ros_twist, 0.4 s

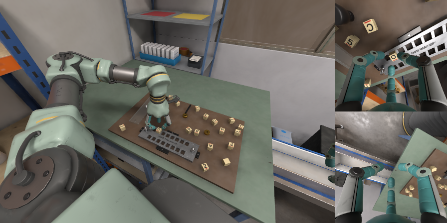R 474 -213 1083, 0 0 -100, -5 100 0, 38, tips 0 -27 147, 23 14 147, -23 14 147. L 383 334 970, 0 3 -100, 14 -99 -3, 35, tips 0 25 147, 22 -13 147, -22 -13 147. Base. Head 38 43. Camera 91 52 1434, 57 45 -69, 62 -79 0

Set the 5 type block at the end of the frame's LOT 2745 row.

right_twist: {linear: {x: 0.000, y: 0.000, z: 0.000}, angular: {x: 0.00, y: 0.00, z: 0.00}}
right_gripper: {position: 0.038}
right_thumb: {thumb_x: 0.000, thumb_y: 0.000, thumb_z: 0.000}
right_index: {index_x: 0.000, index_y: 0.000, index_z: 0.000}
right_middle: {middle_x: 0.000, middle_y: 0.000, middle_z: 0.000}
left_twist: {linear: {x: 0.144, y: 0.160, z: 0.011}, angular: {x: -0.06, y: 0.01, z: -0.50}}
left_gripper: {position: 0.038}
left_thumb: {thumb_x: 0.000, thumb_y: 0.003, thumb_z: 0.000}
left_index: {index_x: 0.000, index_y: 0.000, index_z: 0.000}
left_middle: {middle_x: 0.000, middle_y: 0.000, middle_z: 0.000}
cmd_vel: {linear: {x: 0.000, y: 0.000}, angular: {z: 0.000}}
head: {pan: 0.00, tilt: 0.00}
